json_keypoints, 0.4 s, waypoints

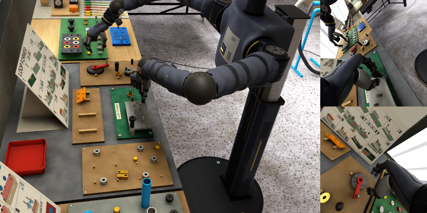R 620 -367 112, 0 0 -100, 99 16 0, 42, tips 15 18 124, 24 75 125, 6 75 125, -10 40 66, -21 39 60. L 450 -18 80, 0 1 -100, -2 100 1, 28, tips 16 -25 124, 23 -69 125, 7 -69 125, -10 -41 64, -22 -40 58. Base. Camera 685 1109 890, -21 -77 -60, -97 21 8
{"right": {"points": [619.6, -366.9, 232.0, 589.5, -371.7, 111.9, 650.5, -361.9, 112.1], "thumb": [15.1, 18.4, 124.0], "index": [23.7, 74.9, 125.0], "middle": [6.1, 75.3, 124.8], "ring": [-9.9, 40.3, 66.1], "little": [-21.4, 39.0, 60.0]}, "left": {"points": [449.9, -19.0, 199.8, 449.4, 5.9, 80.0, 450.5, -42.4, 79.7], "thumb": [15.5, -25.3, 124.1], "index": [23.5, -68.5, 125.3], "middle": [6.6, -68.7, 125.5], "ring": [-9.8, -40.8, 64.4], "little": [-21.8, -39.8, 57.8]}, "base": [0.0, 0.0, 0.000]}

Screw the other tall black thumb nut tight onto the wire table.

{"right": {"points": [619.7, -367.2, 231.9, 589.8, -371.9, 111.7, 650.4, -362.3, 112.0], "index": [23.7, 75.1, 125.0], "middle": [6.0, 75.5, 124.8], "ring": [-10.0, 40.6, 65.4], "little": [-21.2, 39.0, 60.1]}, "left": {"points": [449.1, -19.1, 200.3, 437.0, 2.7, 80.4, 460.7, -39.2, 80.1], "thumb": [15.7, -25.9, 124.1], "middle": [6.6, -68.6, 125.5], "ring": [-9.8, -39.8, 65.8], "little": [-21.7, -39.7, 58.4]}}
